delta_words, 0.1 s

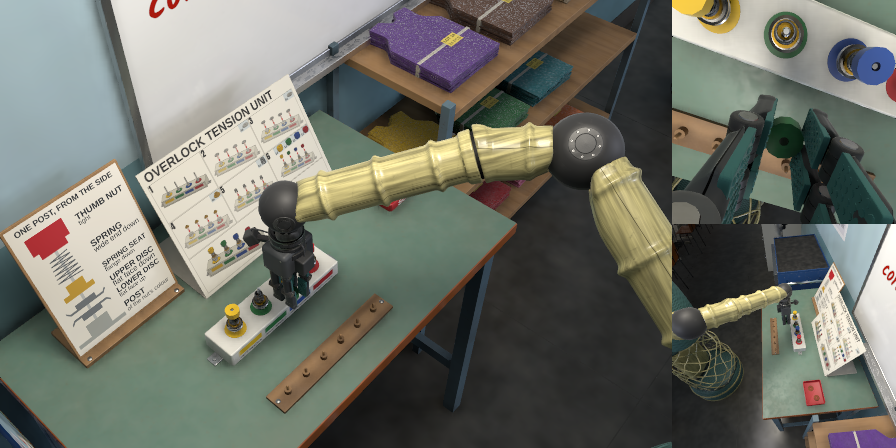R -96 1158 866, 0 100 0, 62 0 78, 23. Camera 1291, -1 75 67, 100 1 0

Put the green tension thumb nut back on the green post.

R left 36 up 15 away 16 ccw 1 close 23
